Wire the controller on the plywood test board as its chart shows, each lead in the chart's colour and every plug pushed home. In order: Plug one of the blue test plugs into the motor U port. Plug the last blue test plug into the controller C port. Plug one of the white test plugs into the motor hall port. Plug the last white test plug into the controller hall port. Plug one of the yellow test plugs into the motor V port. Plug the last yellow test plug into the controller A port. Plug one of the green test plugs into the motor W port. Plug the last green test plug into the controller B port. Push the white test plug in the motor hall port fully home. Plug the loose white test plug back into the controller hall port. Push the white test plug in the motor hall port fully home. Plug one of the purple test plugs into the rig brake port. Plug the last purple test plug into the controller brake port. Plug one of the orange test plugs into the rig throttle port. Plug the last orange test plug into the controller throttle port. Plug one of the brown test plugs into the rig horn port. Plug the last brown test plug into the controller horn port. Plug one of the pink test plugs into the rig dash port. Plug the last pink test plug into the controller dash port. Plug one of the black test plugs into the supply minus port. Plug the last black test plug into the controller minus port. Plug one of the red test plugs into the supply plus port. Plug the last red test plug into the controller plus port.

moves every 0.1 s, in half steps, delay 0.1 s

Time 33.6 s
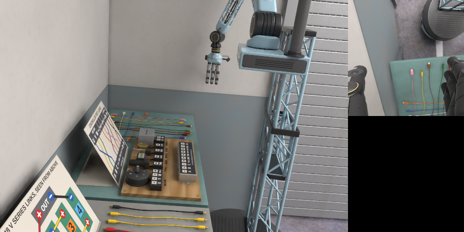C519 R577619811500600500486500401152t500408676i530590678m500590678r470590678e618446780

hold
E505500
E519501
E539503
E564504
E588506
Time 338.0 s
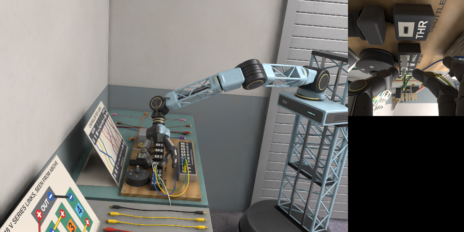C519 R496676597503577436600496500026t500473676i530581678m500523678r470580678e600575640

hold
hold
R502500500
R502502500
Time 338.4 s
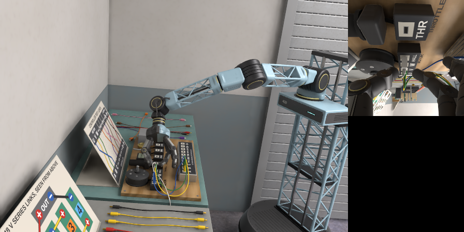C519 R496676597503577436600496500026t500473676i530581678m500523678r470580678e600575640

hold
hold
hold
R500506500
R498514499
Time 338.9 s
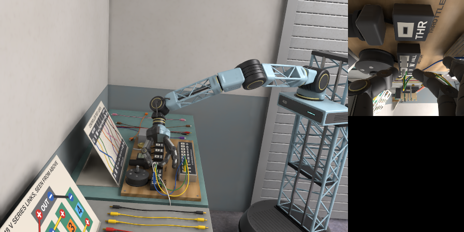C519 R496676597503577436600496500026t500473676i530581678m500523678r470580678e600575640

R498518499
R500516498
hold
hold
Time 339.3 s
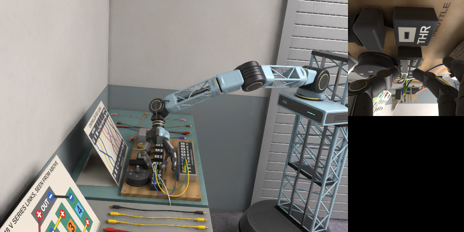C519 R496679596503577436600496500026t500473676i530581678m500523678r470580678e599578640

hold
R500500500t500510500m500494501
Rm500491499
Rm500491499
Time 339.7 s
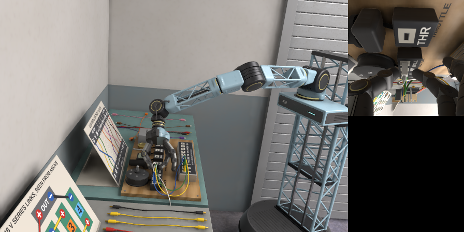C519 R496680596503577436600496500020t500477676i530581678m500521678r470580678e599578640

Rm500490498
Rt500505500m500491498
Rt500506499m500490497
Rt500507498m500490497
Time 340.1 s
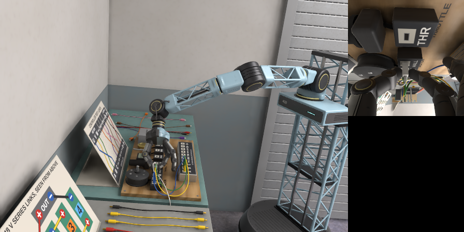C519 R496680596503577436600496500008t500482677i530581678m500513678r470580678e599578640

Rt500508497
Rt500509496
Rt500510495
Rt500510494
hold
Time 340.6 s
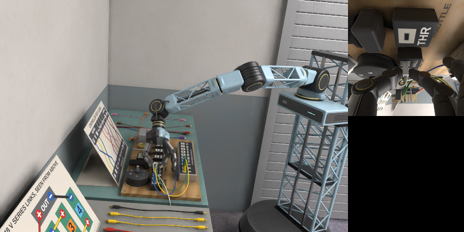C519 R496680596503577436600496500007t500483676i530581678m500513678r470580678e599578640

hold
R499500502
hold
R499496502
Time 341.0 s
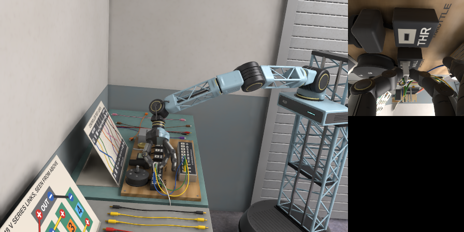C519 R496680596503577436600496500007t500483675i530581678m500514678r470580678e599578640

R498494500
hold
hold
hold
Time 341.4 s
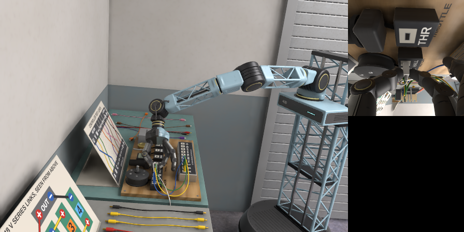C519 R496680597503577436600496500007t500484674i530581678m500514679r470580678e599578641

hold
R499494502
hold
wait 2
R500500500
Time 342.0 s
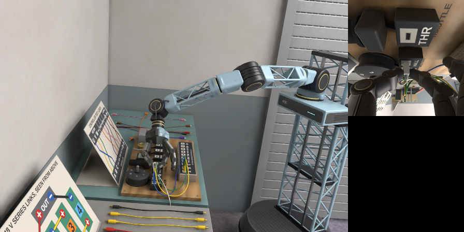C519 R496679597503577436600496500007t500484674i530581678m500514679r470580678e599578641

R500504500
R500506502
R500508502
hold
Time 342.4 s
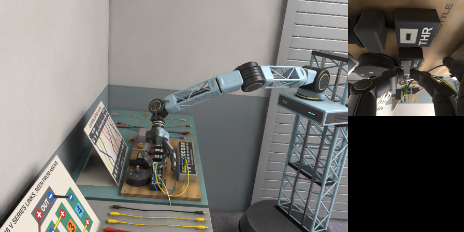C519 R496680597503576436600496500006t500485674i530581678m500515679r470580678e599578641

R500508500
hold
hold
R502506501
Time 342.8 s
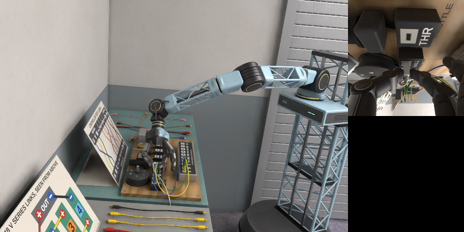C519 R495680596503576435600496500006t500485674i530581678m500515679r470580678e599578641

R502502501
hold
hold
Rt500491500m500507500
Rt500488499
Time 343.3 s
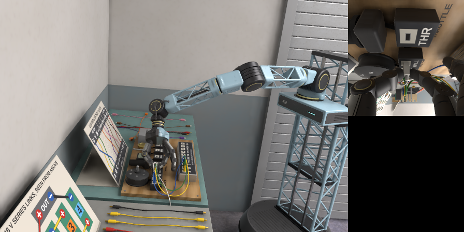C519 R496680597503576436600496500006t500485674i530581678m500515679r470580678e599578641

Rm500506499
Rt500491500m500506499
Rt500497502m500503500
Rm500501500
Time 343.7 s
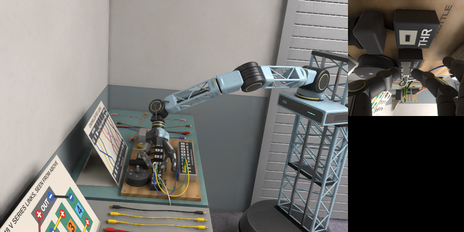C519 R496680597503577436600496500022t500475673i530581678m500521678r470580678e599578641

Rt500501502
hold
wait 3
R500494500
R500488500
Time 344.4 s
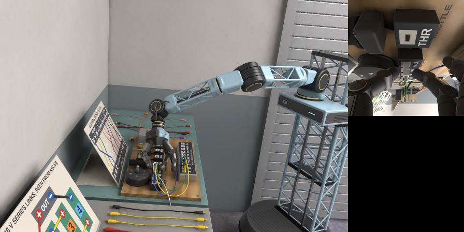C519 R496680597503577436600496500026t500473675i530581678m500522678r470580678e599578641

R502484501
R502486501
R502492500
hold
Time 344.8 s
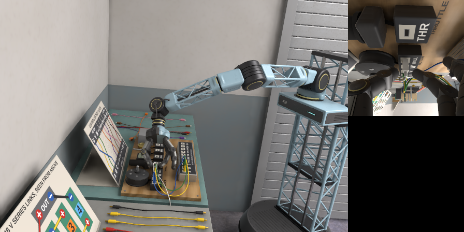C519 R496677597503576436600496500025t500474675i530581678m500522678r470580678e600576640

hold
hold
Rt500512501m500490498
hold
Rt500510500m500490498
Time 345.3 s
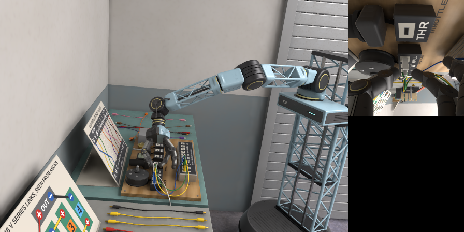C519 R496677597503577436600496500017t500478676i530581678m500518677r470580678e600576640

Rm500490498
Rt500503499m500490497
Rt500505499m500490497
Rt500507498m500488495
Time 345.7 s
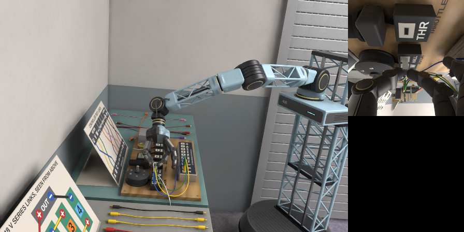C519 R496677597503577436600496500004t500483676i530581678m500510676r470580678e600576640

Rt500509498m500488495
Rt500511497m500487494
Rt500512496
Rt500513494
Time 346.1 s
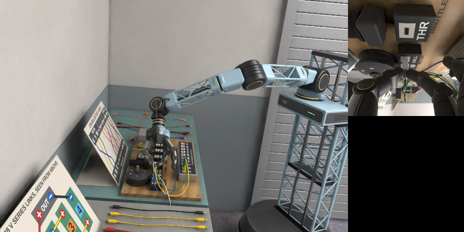C519 R496677597503577436600496500002t500484677i530581678m500510676r470580678e600576640

hold
hold
hold
hold
R500502502
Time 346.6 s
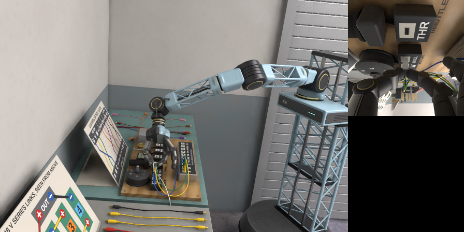C519 R496677597503577436600496500002t500485676i530581678m500510676r470580678e600576640

R500506502
R502510501
R502514501t500501500m500491497
R502514501m500488495
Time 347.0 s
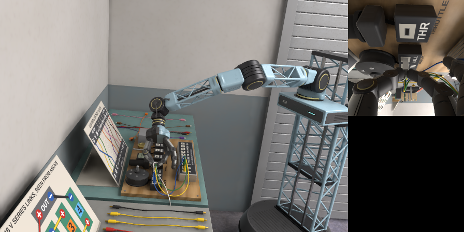C519 R496677597503576436600496500002t500485676i530581678m500510676r470580678e600576640

Rt500501500m500487494
Rt500503499m500487494
Rt500505499m500487494
Rt500507498m500487494
R500508502
R500504502
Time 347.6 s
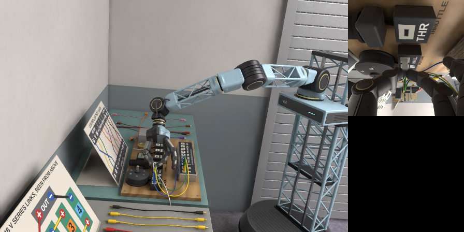C519 R496677597502576435600497500002t500483676i530581678m500509675r470580678e600576640

R500502500
hold
hold
Rt500489499m500507500
Rt500492497m500506499
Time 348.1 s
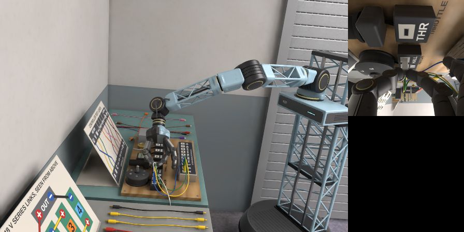C519 R496677597503576436600496500002t500483676i530581678m500509675r470580678e600576640

Rt500492497m500506499
Rt500490499m500508501
Rt500495501m500510503
Rt500498502m500508503
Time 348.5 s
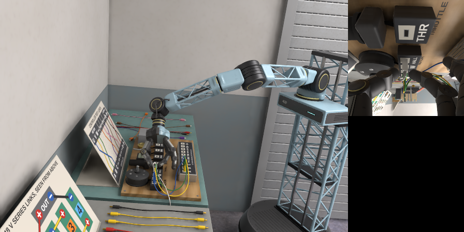C519 R496678597503577436600496500021t500473674i530581678m500517675r470580678e600576640

Rm500504502
Rt500502501
hold
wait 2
R500494500
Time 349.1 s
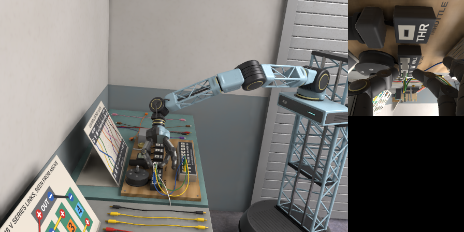C519 R496678597503577436600496500026t500473676i530581678m500523678r470580678e600576640

R500486502
R500472510
R499456521
R499434535
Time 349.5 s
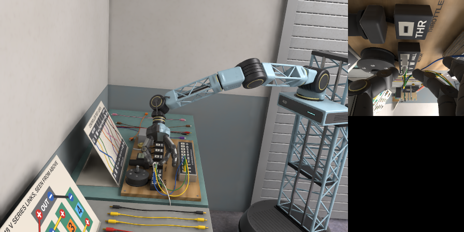C519 R496673598503576436600496500026t500473676i530581678m500523678r470580678e600574640

R505418544502498500500e510444500
R531406533511498501500
R561404514519498503500
R584414491526498504500
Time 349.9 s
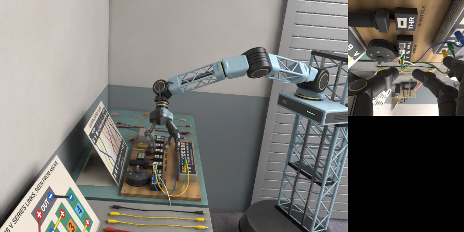C519 R498659606502578438600497500026t500473676i530581678m500523678r470580678e604560638

R592430479530498503500
R597450459533498502500e607424432
R602466440539498501500e604416454
R602486421541498500500e595436460
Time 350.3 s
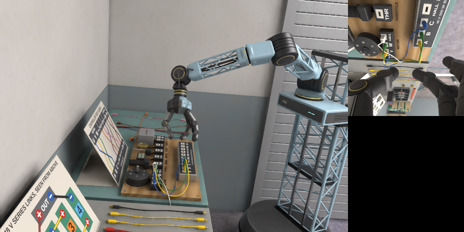C519 R520643600500590457600500500026t500473676i530581678m500523678r470580678e625541623

R593504411541500500500e593484442
R592518405541500498500e594528423
R593520401541500498500
R584518409537500501500
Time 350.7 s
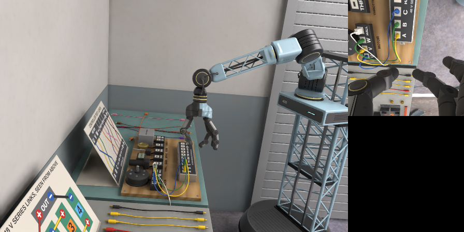C519 R540644582500599484600500501026t500473676i530581678m500523678r470580678e646535611

R572516424531500501500
R555514441525500500500
R541510457518500500500
R525506475510498500500
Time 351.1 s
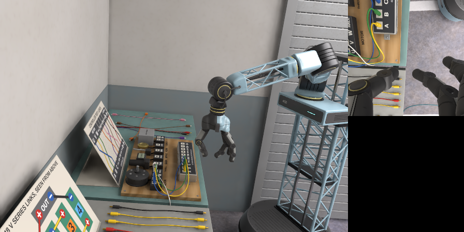C519 R554647568500600506600500500026t500473676i530581678m500523678r470580678e660545599

R510502491
hold
R500500500
hold
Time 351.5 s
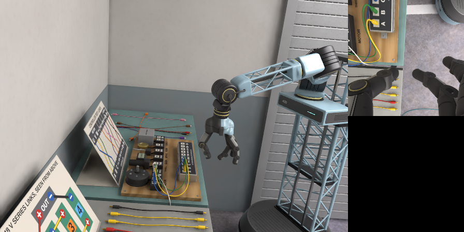C519 R556647566500600508600500501026t500473676i530581678m500523678r470580678e662548598

hold
B501500500
B510500500
B524500500
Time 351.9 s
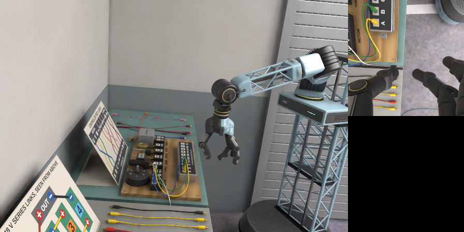C519 R556647565500600508600500501026t500473676i530581678m500523678r470580678e662548598

R496504499 B539500500
B549500500
B554500500
B554500500
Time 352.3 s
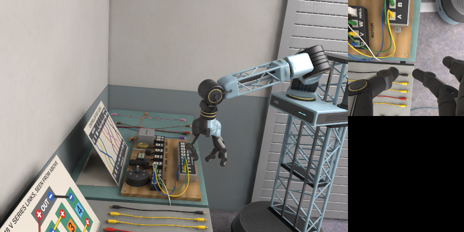C519 R540647558500600508600500501026t500473676i530581678m500523678r470580678e648548592

B548500500
B538500500
B524500500
hold
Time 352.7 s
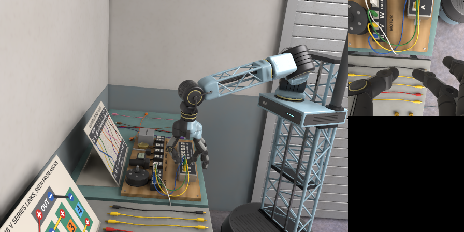C519 R523647551500600508600500501026t500473676i530581678m500523678r470580678e630548584

hold
hold
hold
hold
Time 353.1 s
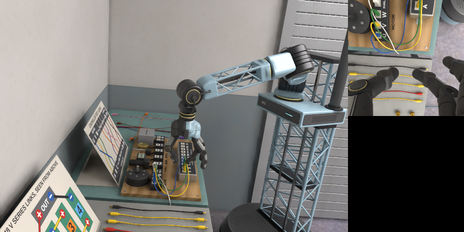C519 R522647550500600508600500501026t500473676i530581678m500523678r470580678e628548583

hold
R496520499502500500500t500499500i500518495m500502500r500519495
R491546496506502499500t500496500i500537484m500506500r500538484
R484576494509504496500i500537482r500535484
